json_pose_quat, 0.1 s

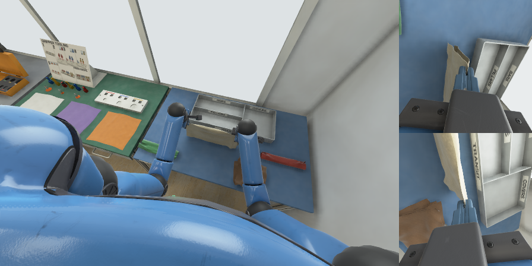R 550 -66 177, 38 0 -92, 92 0 38, 3. L 550 236 177, 38 0 -92, 92 0 38, 3. Base. Camera 95 20 897, 49 15 -86, 29 -96 0
{"right": {"position": [0.550, -0.066, 0.177], "rotation": [0.139, 0.693, 0.695, 0.136], "gripper": 0.003}, "left": {"position": [0.550, 0.236, 0.177], "rotation": [0.137, 0.693, 0.694, 0.139], "gripper": 0.003}, "base": [0.000, 0.000, 0.000]}

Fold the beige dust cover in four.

{"right": {"position": [0.569, -0.067, 0.178], "rotation": [0.153, 0.689, 0.692, 0.150], "gripper": 0.001}, "left": {"position": [0.569, 0.237, 0.179], "rotation": [0.155, 0.689, 0.691, 0.152], "gripper": 0.000}}
